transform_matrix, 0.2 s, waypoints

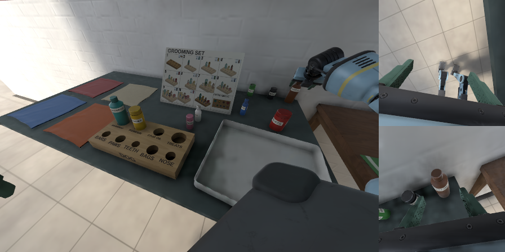R 398 -888 126, 27 -65 -71, -92 -40 1, 70. L 472 214 180, 0 0 -100, 0 -100 0, 110. Base. Head -35 41. Camera 216 -49 403, 61 -44 -66, -58 -81 0
right matrix: 0.289 -0.919 0.270 0.398 -0.648 -0.395 -0.651 -0.888 0.705 0.013 -0.709 0.126; gripper: 0.070
left matrix: 1.000 0.001 0.000 0.472 0.001 -1.000 0.000 0.214 0.000 0.000 -1.000 0.180; gripper: 0.110
base: 0.000 0.000 0.000
head: -0.619 0.721

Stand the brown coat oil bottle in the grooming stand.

right matrix: 0.288 -0.919 0.270 0.399 -0.648 -0.395 -0.651 -0.890 0.705 0.013 -0.709 0.124
left matrix: 1.000 0.000 0.000 0.472 0.000 -1.000 0.000 0.214 0.000 0.000 -1.000 0.180
head: -0.617 0.721
